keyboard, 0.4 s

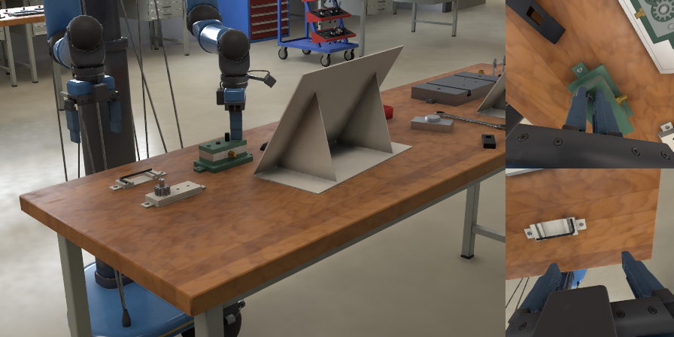R -367 440 1490, 0 100 0, -72 0 -69, 94. L -54 502 1653, 0 100 1, -3 1 -100, 14. Base. Camera 571, -1 34 94, 100 3 0

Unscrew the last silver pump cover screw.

L> e47 x14
